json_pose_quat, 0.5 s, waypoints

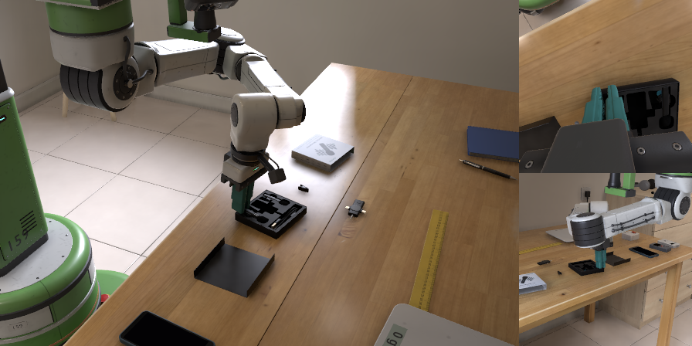R 557 109 33, -14 3 -99, 21 98 0, 8. Camera 989 -739 716, -35 77 -54, 91 42 0
{"arm": {"position": [0.557, 0.109, 0.033], "rotation": [0.071, -0.105, -0.992, -0.006], "gripper": 0.008}}

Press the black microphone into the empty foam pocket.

{"arm": {"gripper": 0.023}}
